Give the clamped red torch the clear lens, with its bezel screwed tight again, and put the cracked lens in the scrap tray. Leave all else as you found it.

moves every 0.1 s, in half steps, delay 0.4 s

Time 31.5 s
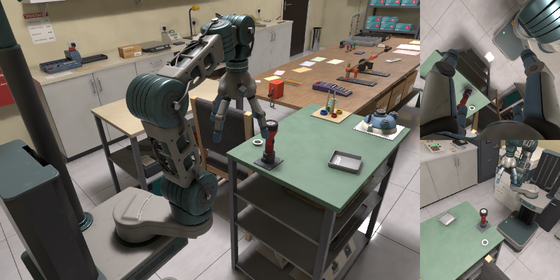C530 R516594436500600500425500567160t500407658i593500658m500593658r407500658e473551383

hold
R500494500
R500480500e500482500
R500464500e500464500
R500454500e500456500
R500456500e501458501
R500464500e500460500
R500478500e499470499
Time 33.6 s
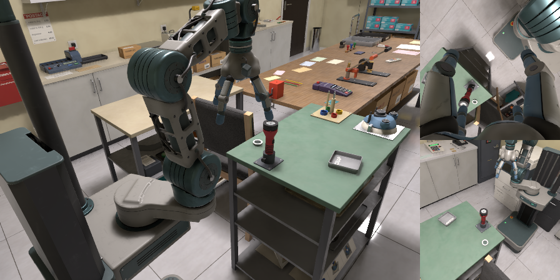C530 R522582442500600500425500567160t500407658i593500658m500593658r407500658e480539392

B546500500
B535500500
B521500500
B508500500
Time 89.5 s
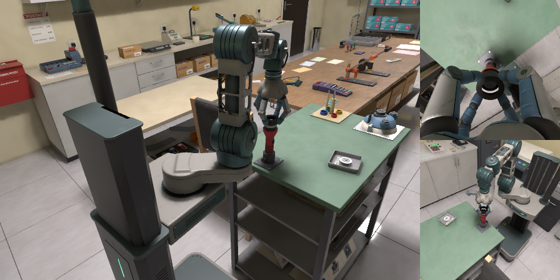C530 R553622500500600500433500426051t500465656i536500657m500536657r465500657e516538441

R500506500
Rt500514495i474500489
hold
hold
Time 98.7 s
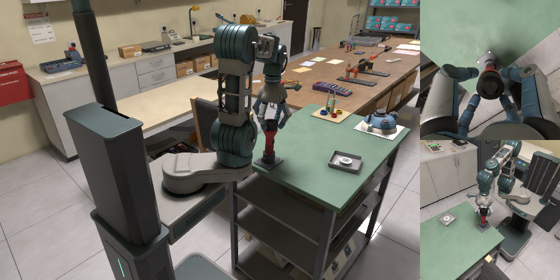C530 R553625500500600500433500426068t500457657i543500657m500544657r457500657e516538442

Rt500513494i480500492m500480492r520500492
R500500500500508500500t500518493i473500489m500474489r526500489
R500498500501544499500
R500498500501584499500t500516494
R500498500500604500500
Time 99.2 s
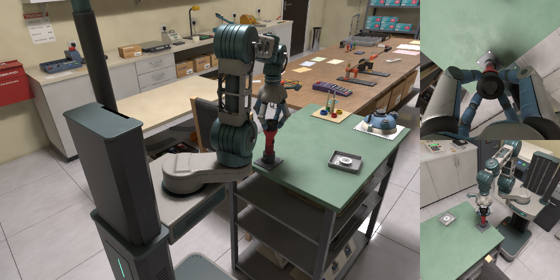C530 R553625500500600500433500426053t500465657i536500657m500537657r464500657e516538442

R500498500500608500500
R500498500500608500500
R499498501500608500500
R499498501500606500500
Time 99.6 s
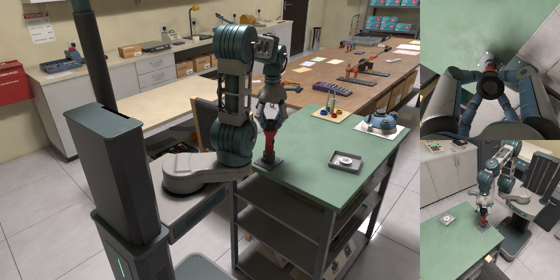C530 R553625500500600500409500460051t500466657i535500657m500536656r465500657e515538443

R499498501500606500500
R499498501500608500500e494500503
R499498501500608500500
R499498501500606500500
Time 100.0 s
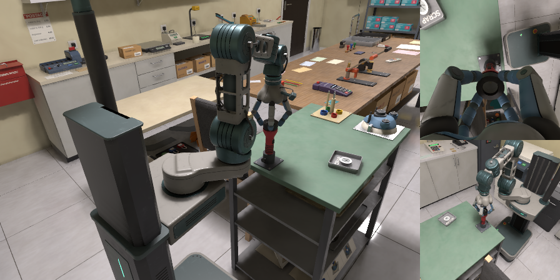C530 R553626500500600500408500538051t500466657i535500657m500536656r466500657e513538444

R499498501500606500500
R500498503500608500500
R500498503500608500500
R500498503500606500500
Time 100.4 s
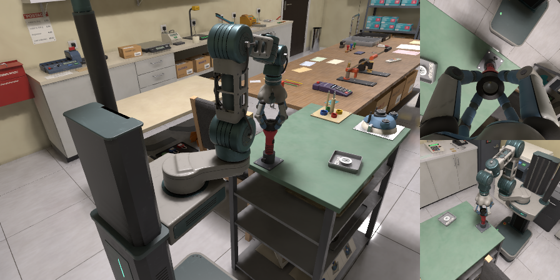C530 R553626500500600500463500593051t500466657i535500657m500536656r465500657e511538445

R500498503500606500500
R500498503500608500500
R500498503500608500500
R500498503500608500500
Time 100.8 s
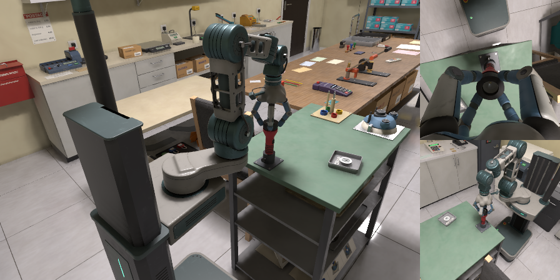C530 R553626500500600500541500591051t500466657i535500657m500536656r465500657e508538448

R500498503500606500500
R500498503500606500500e487500515
R500498503500608500500
R501498501500608500500
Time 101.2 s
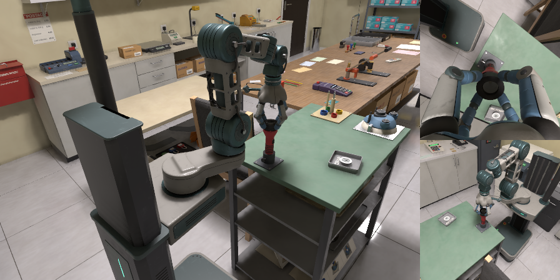C530 R553626500500600500594500534051t500466657i535500657m500536656r465500657e504538451

R501498501500606500500
R501498501500606500500
R501498501500608500500
R501498501500608500500
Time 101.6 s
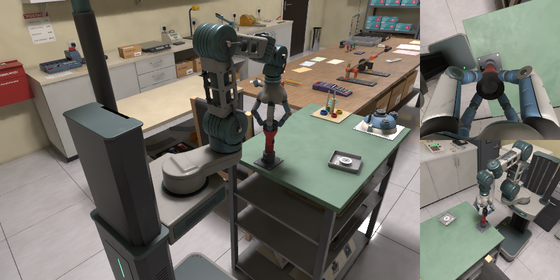C530 R553626500500600500590500456051t500466657i535500657m500536656r465500657e501538455

R501498501500608500500
R501498501500608500500e488500517
R501498501500606500500
R500498500500606500500
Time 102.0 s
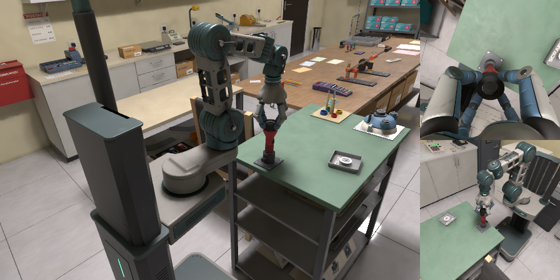C530 R553626500500600500530500405051t500466657i535500657m500536656r465500657e497538460

R500498500499600499500
R500498500500562500500
R500498500500522500500
hold
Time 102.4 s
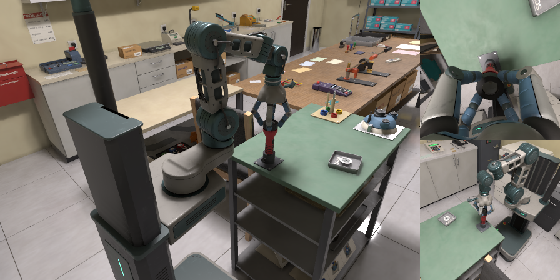C530 R553626500500600500453500412051t500466657i535500657m500536656r465500657e494538464

R500498500500500500500
hold
hold
hold
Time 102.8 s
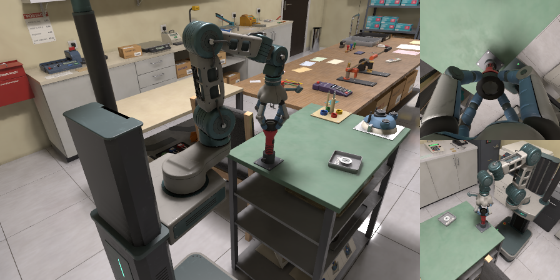C530 R553626500500600500423500436051t500466657i535500657m500536656r465500657e493538466

hold
R500496500
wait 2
Rt500508498i487500496m501487496r513500496
Rt500499500i501500500m500499500r500500501
Rt500498500i502500500m500502500r498500500
R500496500t500496500i504500500m500504500r496500500
Rt500493500i506500500m500507500r493500500
Rt500493500i506500500m500507500r493500500
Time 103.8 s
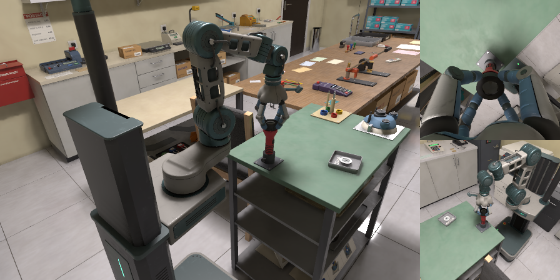C530 R553626500500600500423500436052t500465657i536500657m500536657r465500657e493538466

Ri504500500m500504500r495500500
hold
hold
hold
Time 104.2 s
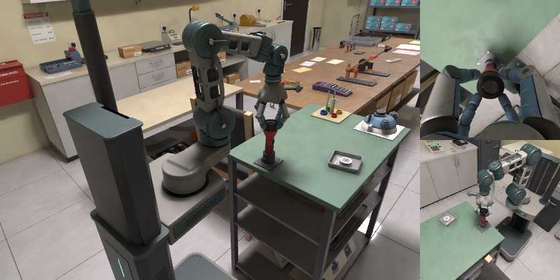C530 R553625500500600500423500436066t500458657i542500657m500543657r458500657e493538466

R500500500500476500500
R500500500500434500500
R500500500500404500500
R500500500500394500500
R500500500500392500500e518500472
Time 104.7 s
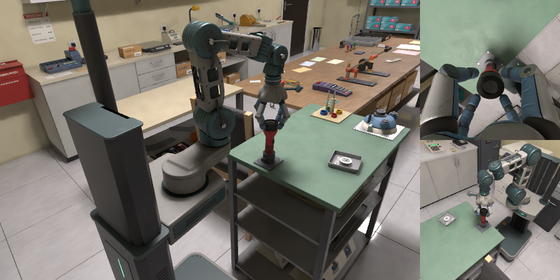C530 R553625500500600500428500431069t500456657i544500657m500544657r456500657e494538466

R500500500500392500500
R501500499500392500500
R500500500500392500500
R500500500501394501500
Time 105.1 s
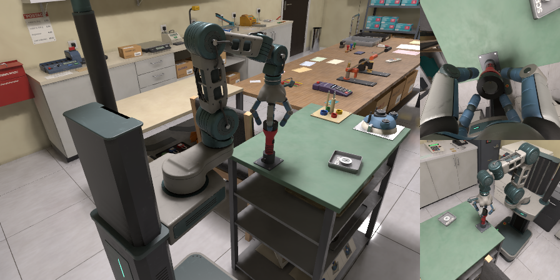C530 R553625500500600500495500400069t500456657i544500657m500544657r456500657e496538461

R500500500500394503500
R500500500500394500500
R500500500500392500500
R500500500500392500500
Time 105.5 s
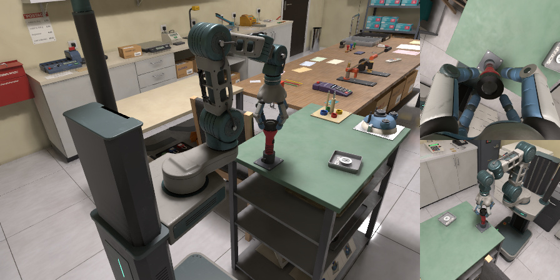C530 R553625500500600500568500427069t500456657i544500657m500544657r456500657e500538456

R500500500500394500500
R500500500500394500500
R500498500500392500500
R500500500499392501500e523500481
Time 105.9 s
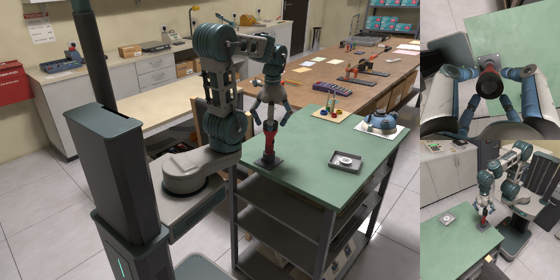C530 R553625500500600500600500499069t500456657i544500657m500544657r456500657e503538453

R500500500499394501500
R500500500500394500500
R500500500500394500500
R500500500500394500500
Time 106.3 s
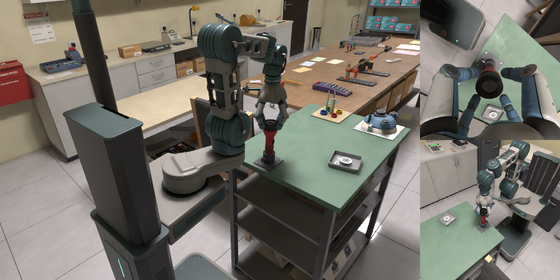C530 R553625500500600500570500571069t500456657i544500657m500544657r456500657e507538449

R500500500500392500500
R500500500500392500500
R500500500500394500500
R500500500500394500500
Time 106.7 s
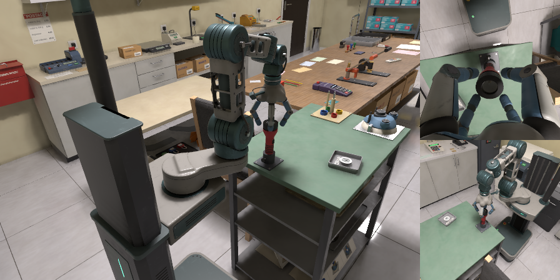C530 R553625500500600500498500600069t500456657i544500657m500544657r456500657e511538446

R500500500500392500500
R500498500500392500500
R500498500500394500500
R500500500500394500500
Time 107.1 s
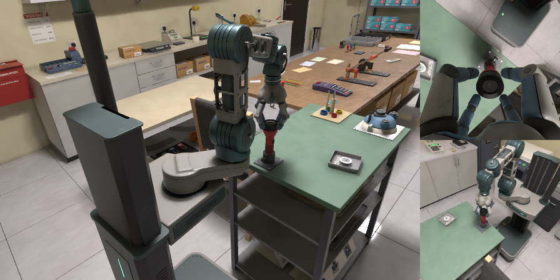C530 R553625500500600500427500568069t500456657i544500657m500544657r456500657e513538444

R500500500500394500500
R500500500500392500500
R500500500500392500500
R500500500500418500500
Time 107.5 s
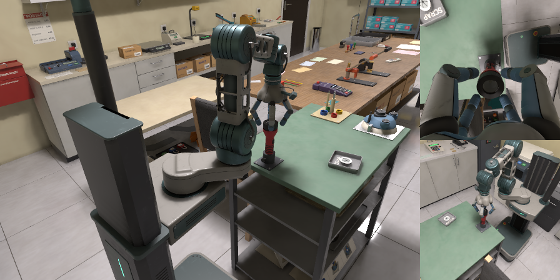C530 R553625500500600500400500495069t500456657i544500657m500544657r456500657e515538443

R501500499500460500500
R500500500
hold
hold
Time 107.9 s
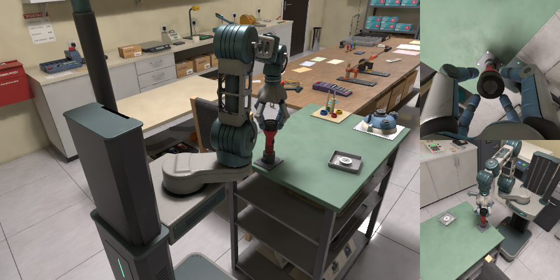C530 R553625500500600500430500429069t500456657i544500657m500544657r456500657e516538442

hold
hold
R500502500
hold
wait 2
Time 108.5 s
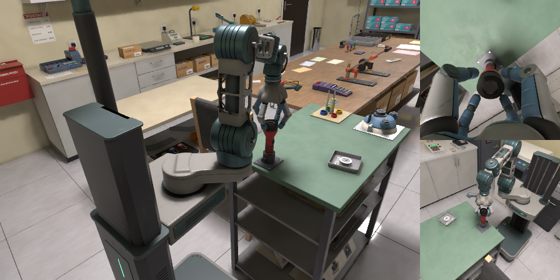C530 R553625500500600500433500426069t500456657i544500657m500544657r456500657e516538442

Rt500511500i489500500m500489500r512500500
hold
Rt500511500i489500500m500489500r511500500
Rt500502499i494500498m500495498r505500498
Rt500508496i484500493m500484494r515500493
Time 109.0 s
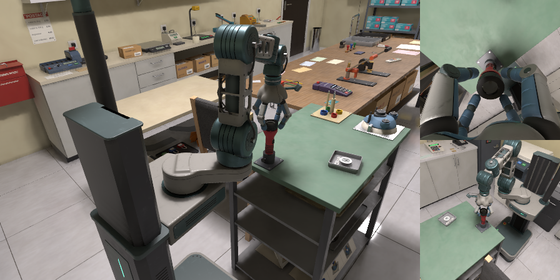C530 R553626500500600500433500426065t500458657i542500657m500543657r458500657e516538442

Rt500515493i474500488m500474488r525500488
R500500500500524500500i474500489r525500489
R500498500501566499500
R500498500501594499500
R500498500500604500500
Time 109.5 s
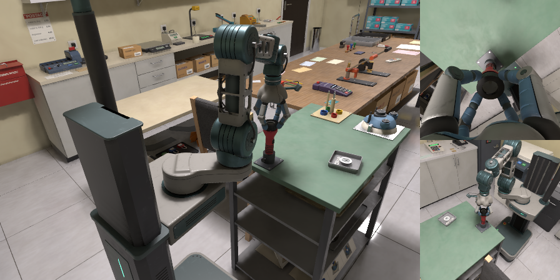C530 R553626500500600500433500426053t500465656i536500657m500537657r465500657e516538442

R500498500500606500500
R499498501500608500500
R499498501500606500500
R499498501500606500500
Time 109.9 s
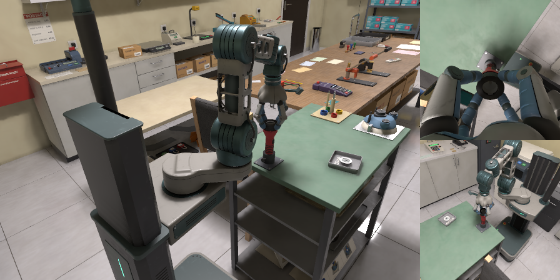C530 R553626500500600500405500468051t500465656i536500657m500536657r465500657e515538443

R499498501500606500500
R499498501500606500500e496498504
R499498501500606500500
R499498501500606500500
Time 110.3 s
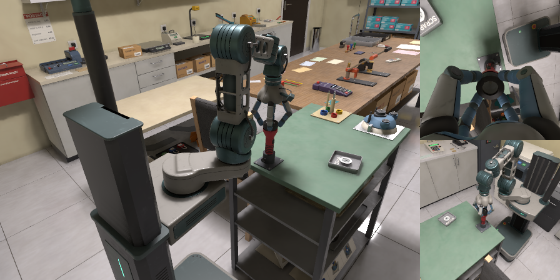C530 R553626500500600500411500546051t500465656i536500657m500536657r465500657e513538444

R500498503500606500500
R500498503500606500500
R500498503500606500500
R500498503500606500500
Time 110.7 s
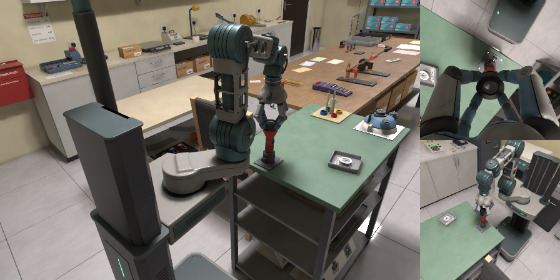C530 R553626500500600500470500596051t500465656i536500657m500536656r465500657e511538445

R500498503500606500500
R500498503500606500500
R500498503500606500500
R500498503500606500500
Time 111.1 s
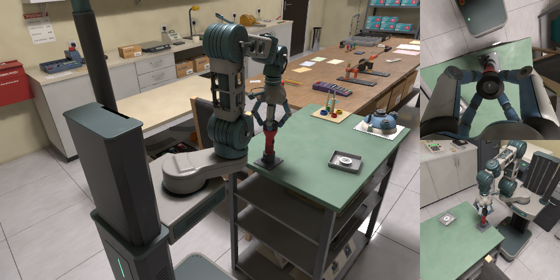C530 R553626500500600500547500588051t500465656i536500657m500536656r465500657e508538448

R500498503500606500500
R500498503500606500500
R501498501500606500500e487500515
R501498501500604500500
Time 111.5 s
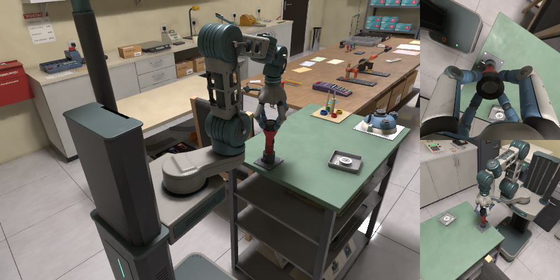C530 R553626500500600500596500528051t500465656i536500657m500536656r465500657e504538451

R501498501500606500500
R501498501500606500500
R501498501500606500500
R501498501500606500500
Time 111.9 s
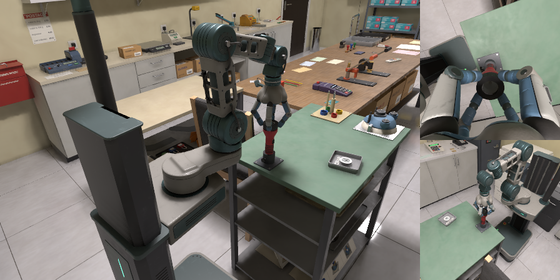C530 R553626500500600500582500443051t500465656i536500657m500536656r465500657e501538455

R501498501500606500500
R501498501500606500500e488500517
R501498501500606500500
R500498500500606500500
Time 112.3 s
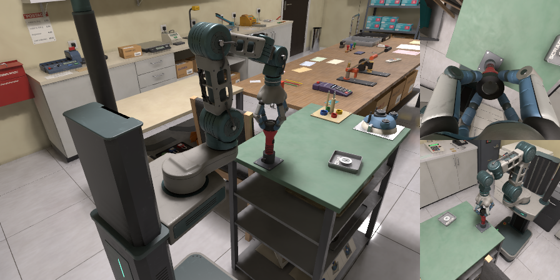C530 R553626500500600500526500404052t500465656i536500657m500536656r465500657e497538460

R500498500500582500500
R500498500500542500500
hold
hold
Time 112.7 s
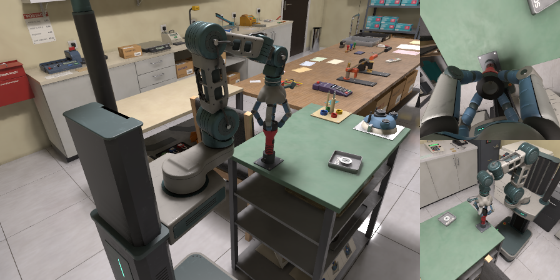C530 R553626500500600500450500413051t500465656i536500657m500536656r465500657e495538464

Rt500510497i480500493m500481493r518500493
Rt500503499i493500498m500493498r506500498
R500498500t500499500i501500500m500501500r499500500
Rt500497500i503500500m500503500r497500500
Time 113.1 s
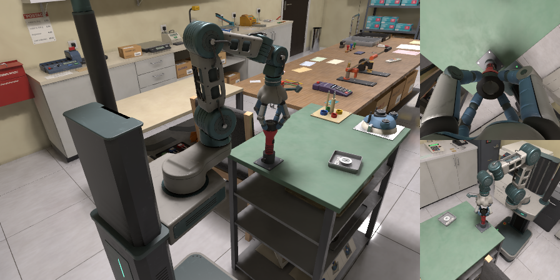C530 R553626500500600500430500428051t500466656i536500657m500536656r465500657e494538465

Rt500495500i505500500m500505500r495500500
Rt500481501i518500500m500517500r481500500
Rt500471501i528500500m500529500r471500500
Rt500474501i526500500r474500500
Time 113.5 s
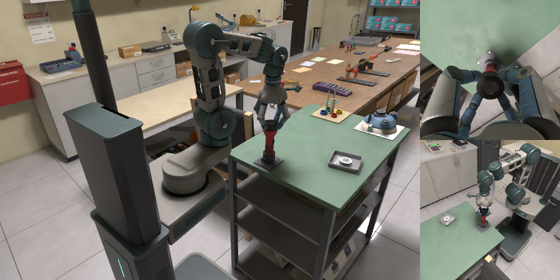C530 R553626500500600500429500429056t500464656i538500657m500538657r463500657e494538465

Rm500516500
Ri507500500r493500500
hold
hold
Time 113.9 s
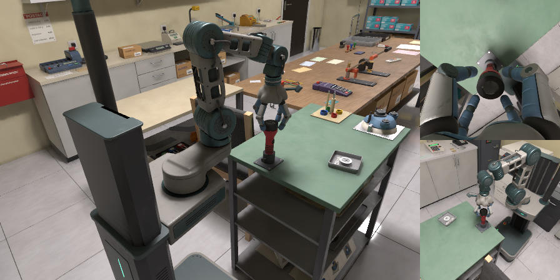C530 R553626500500600500428500430097t500441658i557500658m500558657r443500657e494538465

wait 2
R500496500
R500484500
R500470500
R500452500
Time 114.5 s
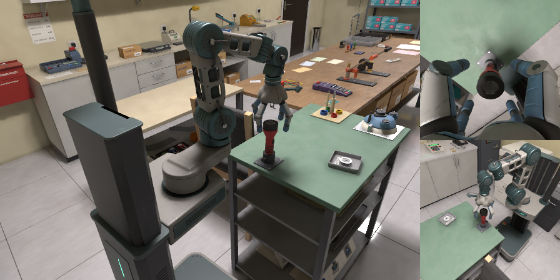C530 R553626500500600500428500431117t500432658i568500658m500568657r432500657e494538465

R500440500
R500434500
R500432500
R500442500
